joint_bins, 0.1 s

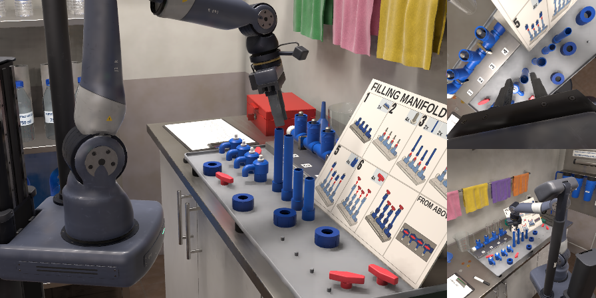R joints -32 13 91 -10 64 41, 431 196 219, 25 -2 -97, -9 -100 0, 38. Torso joints 532. Base. Camera 473 -1126 580, -12 94 -31, 99 13 -1

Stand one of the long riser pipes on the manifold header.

128 128 129 127 128 129 89 128 128 128 128
